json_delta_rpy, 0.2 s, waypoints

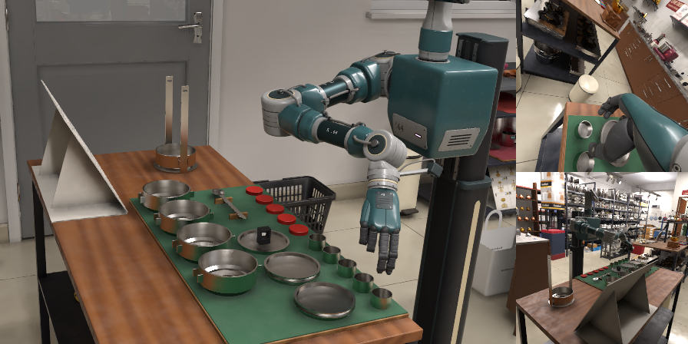R 352 304 111, 1 -1 -100, 51 86 0, 54, tips 15 12 124, 24 81 125, 6 81 125, -9 40 66, -21 39 60. Base. Camera 1129 1317 737, -41 -85 -34, -91 41 5

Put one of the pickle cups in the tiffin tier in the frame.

{"arm": {"position": {"x": -1.7, "y": 9.7, "z": -25.4}, "rotation": {"roll": 0.7, "pitch": -0.1, "yaw": 1.0}, "thumb": {"thumb_x": 0.2, "thumb_y": 0.3, "thumb_z": 0.0}, "index": {"index_x": 0.0, "index_y": 0.8, "index_z": 0.0}, "middle": {"middle_x": 0.0, "middle_y": -0.2, "middle_z": 0.0}, "ring": {"ring_x": 0.0, "ring_y": 0.0, "ring_z": -0.1}, "little": {"little_x": 0.1, "little_y": 0.0, "little_z": 0.1}}, "base": {"forward": 0.0, "left": -0.1, "turn_left": 0.0}}
